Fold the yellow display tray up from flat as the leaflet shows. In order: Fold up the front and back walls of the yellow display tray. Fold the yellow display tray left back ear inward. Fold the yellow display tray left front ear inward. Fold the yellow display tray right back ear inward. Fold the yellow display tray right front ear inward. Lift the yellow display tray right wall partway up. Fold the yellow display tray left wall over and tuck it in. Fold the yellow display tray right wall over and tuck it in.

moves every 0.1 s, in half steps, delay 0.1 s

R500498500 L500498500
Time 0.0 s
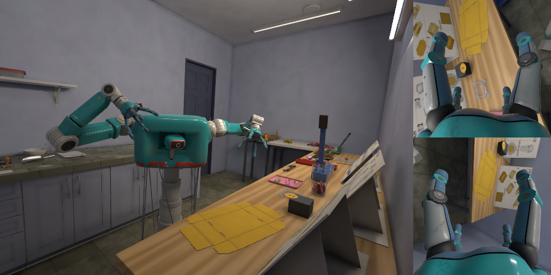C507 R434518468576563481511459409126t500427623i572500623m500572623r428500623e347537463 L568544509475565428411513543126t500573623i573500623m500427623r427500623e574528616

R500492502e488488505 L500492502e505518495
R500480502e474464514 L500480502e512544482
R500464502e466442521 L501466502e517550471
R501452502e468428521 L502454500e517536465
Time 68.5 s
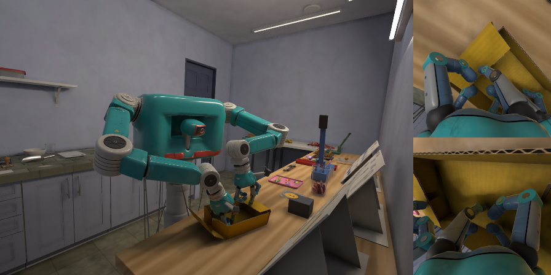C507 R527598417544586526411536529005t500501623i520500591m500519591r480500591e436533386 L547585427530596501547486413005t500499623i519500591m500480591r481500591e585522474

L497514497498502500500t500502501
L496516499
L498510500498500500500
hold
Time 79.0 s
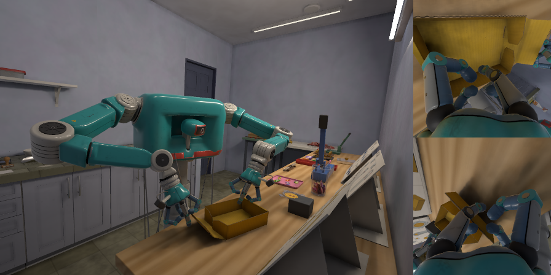C507 R490588394545588487463532587006t500500623i520500591m500519591r480500591e398525382 L537583422457587474483464408006t500500624i519500591m500480591r481500591e599529496

L493576504
R501496502 L497554503500498500500
R513488505500498500500 L501536504
R528480511500496500500 L505522503
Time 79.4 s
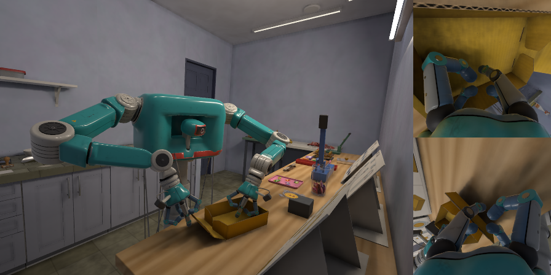C507 R491587394545588487462532587006t500500623i520500591m500519591r480500591e399525382 L535598423457586474484464408005t500499623i519500591m500480591r481500591e596536497

R537476517497496503500 L507516506
R544474523496498509500
R551476529493500513500 Lt500501500
R554478534492500517500
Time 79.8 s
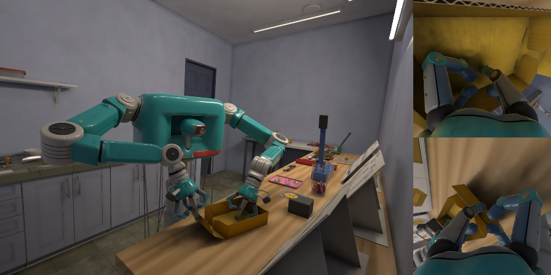C507 R500583399540590485459533585006t500500623i520500591m500519591r480500591e412526380 L535598423456586473484463408006t500500623i519500591m500480591r481500591e596536498

R552482531493500519500e599490499
R551488529494498523500
R545496527495498528500
R541500524496500534500 Lt500500501
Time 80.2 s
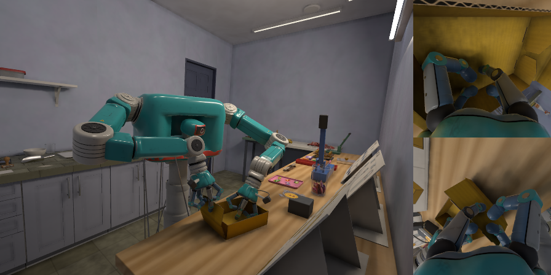C507 R509580404527594481454530583006t500500623i520500591m500519591r480500591e434523381 L535598423456586473484463408006t500500623i519500591m500480591r481500591e596536498

R534500521495500536500
R525500514497500536500
R520504511500500535500
R517506508500502535500
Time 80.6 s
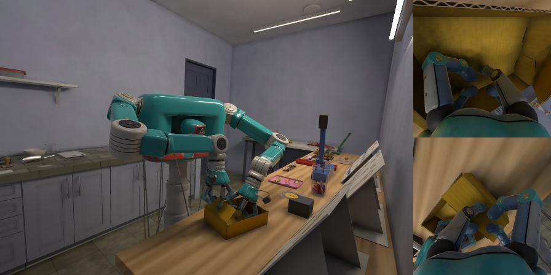C507 R515581408501598478447519583006t500500623i520500591m500519591r480500591e453520387 L535598423456586473484463408006t500500623i519500591m500480591r481500591e596536498

R513508505500504535500
R511510505500504533500t500500501
R506508501501502521500
R502502500
